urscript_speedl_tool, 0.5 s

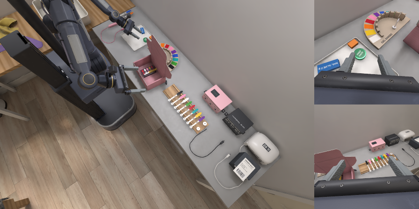R -82 634 357, 85 45 29, 31 3 -95, 110. L -144 983 970, 77 61 -19, -22 -2 -98, 57. Base. Camera 1063, 0 94 34, 100 0 0

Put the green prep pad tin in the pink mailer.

speedl(in_tool([0.000, 0.000, 0.000, 0.00, 0.00, 0.00]), a=5) # right
rq_move(0) # right
speedl(in_tool([-0.018, -0.041, -0.007, -0.06, 0.06, 0.06]), a=5) # left
rq_move(122) # left
set_base([0.000, 0.000, 0.000])
